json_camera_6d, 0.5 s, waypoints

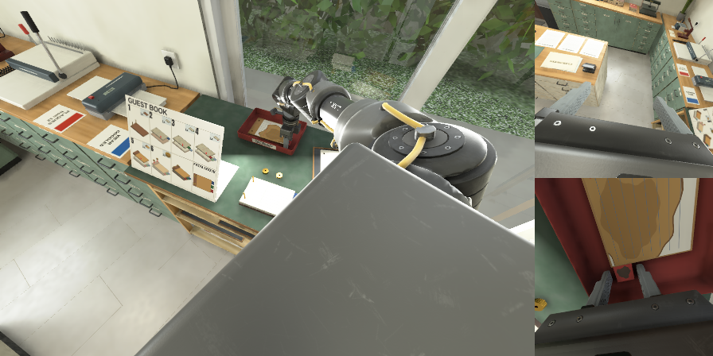R 95 -166 1003, 0 57 82, 40 -76 52, 44. L -641 268 -25, -75 1 66, 44 -74 51, 110. Base. Head -46 56. Camera 755, 0 -56 -83
{"right": {"position": [0.095, -0.166, 1.003], "rotation": [-0.917, -0.329, 0.228, 0.400, -0.757, 0.517], "gripper": 0.044}, "left": {"position": [-0.641, 0.268, -0.025], "rotation": [-0.501, -0.669, -0.549, 0.436, -0.743, 0.507], "gripper": 0.110}, "base": [0.000, 0.000, 0.000], "head": [-0.806, 0.977]}

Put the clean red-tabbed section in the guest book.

{"right": {"position": [0.118, -0.186, 0.955], "rotation": [-0.923, -0.324, 0.208, 0.384, -0.793, 0.473], "gripper": 0.044}, "left": {"position": [-0.641, 0.268, -0.025], "rotation": [-0.501, -0.669, -0.549, 0.437, -0.743, 0.507], "gripper": 0.110}, "base": [0.000, 0.000, 0.000], "head": [-0.804, 0.976]}
